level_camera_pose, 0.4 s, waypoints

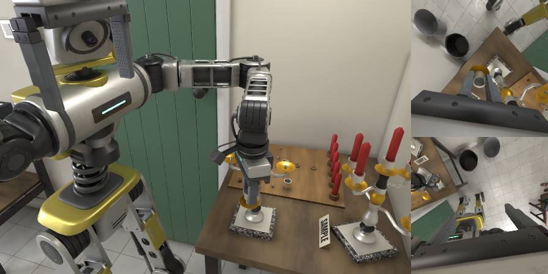R -143 116 349, 0 100 0, -46 0 -89, 110. L 89 464 531, 0 100 0, -18 0 98, 26. Base. Camera 648, -2 50 87, 100 3 0
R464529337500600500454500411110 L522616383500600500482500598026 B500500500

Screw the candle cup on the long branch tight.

L522616383500600501567500574020
